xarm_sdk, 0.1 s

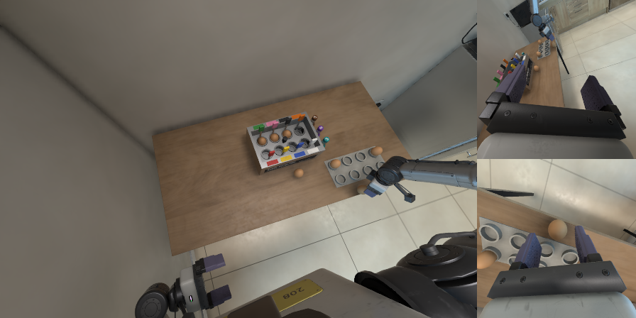R 155 -618 94, -22 -10 -97, -43 90 0, 58. L 112 65 311, -8 -98 -18, -82 16 -54, 94. Base. Camera 211 -20 900, 32 -12 -94, -36 -93 0
right.set_servo_cartesian([155.1, -618.0, 94.2, 179.8, -14.2, -154.3])
right.set_gripper_position(527)
left.set_servo_cartesian([111.5, 64.7, 311.0, -108.1, -55.1, -169.5])
left.set_gripper_position(850)
base.move(0.0, 0.0, 0.0)

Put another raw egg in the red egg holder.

right.set_servo_cartesian([155.1, -618.9, 93.0, 179.9, -14.2, -154.1])
right.set_gripper_position(532)
left.set_servo_cartesian([111.6, 64.5, 311.2, -108.0, -55.1, -169.5])
